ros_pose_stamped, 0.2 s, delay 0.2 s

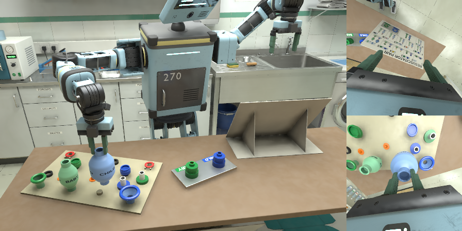R 491 -448 199, 1 0 -100, 32 95 0, 32. L 339 390 463, 0 0 -100, 0 100 0, 110. Base. Camera 1298 -424 700, -86 27 -43, 30 95 -1
right_pose: {position: {x: 0.4905, y: -0.4475, z: 0.1986}, orientation: {x: 0.161, y: 0.987, z: -0.001, w: 0.003}}
right_gripper: {position: 0.0323}
left_pose: {position: {x: 0.3388, y: 0.3904, z: 0.4627}, orientation: {x: 0.000, y: -1.000, z: -0.001, w: 0.001}}
left_gripper: {position: 0.1100}
base: {forward: 0.0000, left: 0.0000, turn_left: 0.000}

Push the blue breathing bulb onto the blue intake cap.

right_pose: {position: {x: 0.4883, y: -0.3605, z: 0.2273}, orientation: {x: 0.154, y: 0.988, z: -0.003, w: 0.002}}
right_gripper: {position: 0.0000}
left_pose: {position: {x: 0.3392, y: 0.3910, z: 0.4622}, orientation: {x: 0.000, y: -1.000, z: -0.001, w: 0.001}}
base: {forward: -0.0001, left: -0.0001, turn_left: 0.000}
